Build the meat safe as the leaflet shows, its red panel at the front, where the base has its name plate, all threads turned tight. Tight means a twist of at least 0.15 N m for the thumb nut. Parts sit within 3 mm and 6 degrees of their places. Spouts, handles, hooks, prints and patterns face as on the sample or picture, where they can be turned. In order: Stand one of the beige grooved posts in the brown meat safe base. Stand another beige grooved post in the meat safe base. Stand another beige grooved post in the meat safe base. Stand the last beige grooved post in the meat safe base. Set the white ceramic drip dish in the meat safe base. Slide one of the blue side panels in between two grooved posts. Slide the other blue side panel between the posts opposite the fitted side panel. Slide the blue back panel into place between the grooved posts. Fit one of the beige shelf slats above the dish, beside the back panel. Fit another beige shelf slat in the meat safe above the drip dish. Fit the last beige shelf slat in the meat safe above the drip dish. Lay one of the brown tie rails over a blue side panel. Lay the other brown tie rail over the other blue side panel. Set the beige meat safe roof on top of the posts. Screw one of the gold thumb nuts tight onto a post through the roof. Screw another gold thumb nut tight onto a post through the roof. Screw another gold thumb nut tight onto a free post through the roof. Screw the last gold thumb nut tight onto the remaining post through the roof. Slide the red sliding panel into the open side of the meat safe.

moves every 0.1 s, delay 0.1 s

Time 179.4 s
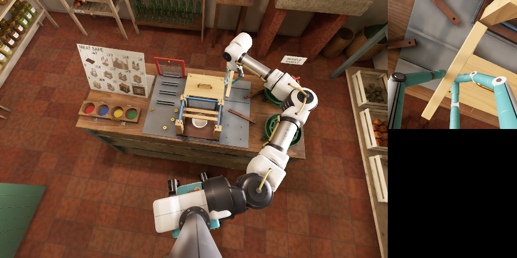C569 R552724412500600502403499525014t500481699i505509696m495509696e600650332

R475435466502521500500i501495500m499494500
R467454454503529500500t500511497i499494499m501493499e512482489
R459475444504536501500t500512496i497492498m504491497e514489488
R454493437504541501500e513495489
R451504433504544502500t500511497i498493499m503492498e508498493
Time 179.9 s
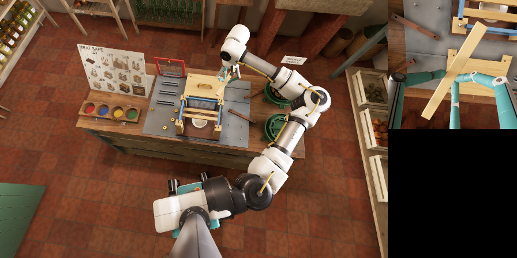C569 R541704397501600506418497557014t500481699i506509696m495509696e604642328

R450508432504545503500t500512497i497493498e505500496
R450510431505545504500e501498499
R450511432505545505500
R450514432505545506500t500511497i498494499m502493498
R453517436505543506500t500510497i500495499m501494499
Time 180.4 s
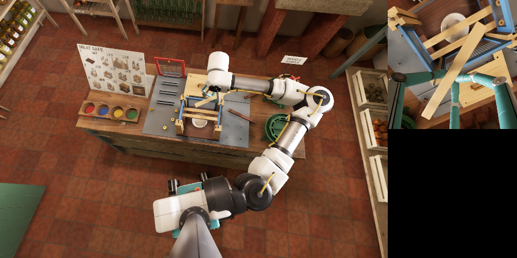C569 R522707372502599513464489593014t500481699i505509696m495509696e605640328

R457520441504539506500m500494499
R465519452503532505500t500509497i501495499m499494499
R475518465502523504500
R485513479501514502500t500510497i499494499m501493498
R493508489t500513496i495492498m505491497
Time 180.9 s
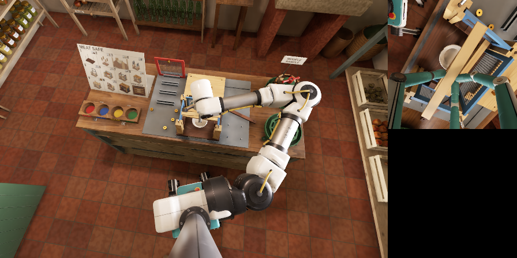C569 R508715352503599517509483598014t500481699i506509696m495509696e598642334

Rt500516495i493490497m507490496
hold
Rt500515496i495491497
Rt500513496i496492497m505491497
Ri497493498m504492498
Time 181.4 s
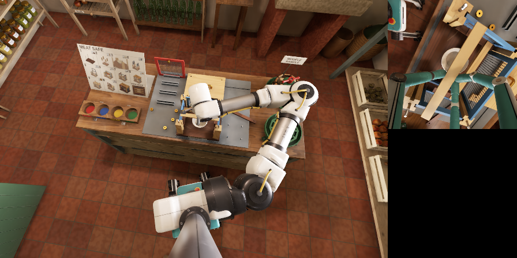C569 R507716351503599517513483598013t500481699i505509696m495509696e596643335

R499501499499500501500t500511497i499493499m502493499
R499505499497500503500
R499511499496499503500i499494499
R499517499t500510497i500494499m501493498
R499523500t500509497i501495499m500494499e506512498
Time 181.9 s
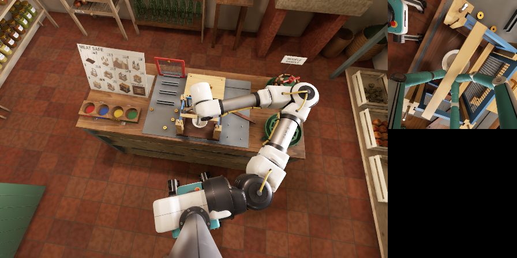C569 R507718351501599514514486598014t500481699i506509696m495509696e597644334

R499526500t500509498i501495500m499495500e503512499
R499529500i500495499m500494499
R499530499t500511497i498494499m502493498
R499530498t500510497i499494499m501493498
R499526499t500509497i501495499m499494499
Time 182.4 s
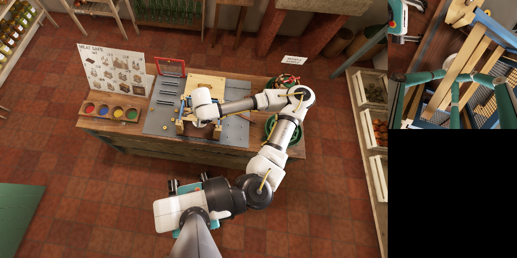C569 R507729351500599513513487598014t500481699i506509696m495509696e597649334

R499520498i502496500m499495499
R499513498t500508498m498495500
R499508497t500511497i499494499m502493499
R499504496t500512496i497493498m504492498
R499503495
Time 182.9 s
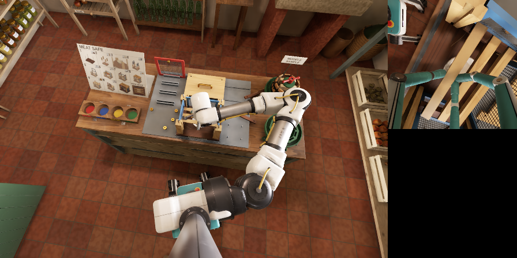C569 R507736350500599513513487598014t500481699i506509696m495509696e597653334

Rt500511497i498494499m502493498
R499501498i499494499
R499501499
Rt500510497
Rm501493498
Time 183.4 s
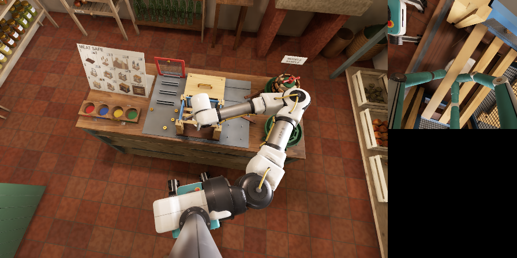C569 R507737350500599513513487598014t500481699i506509696m495509696e597654334

Rm501493499
hold
Rt500511497i498493498m503492498
hold
hold
Rt500505498i499497499m501496499
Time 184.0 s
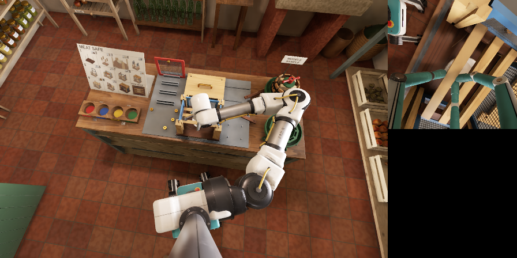C569 R507737350500599513513487598014t500481699i506509696m495509696e597654334

Rt500500499i500500501m500500501
Rt500499500i501500500m499500500
Rt500499500i502500500m498500500
Rt500498501i502500500m497500500
Rt500497500i503501500m497501500
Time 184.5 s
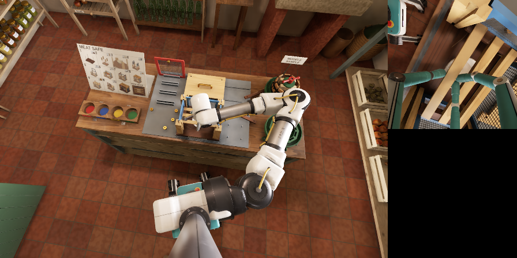C569 R506737350500599513513487598017t500479699i507511696m494511697e597654334

Rt500495500i510502501m489503501
Rt500497500i513502502m487502502
Ri510501502
Ri505500502
R499495499m498500501
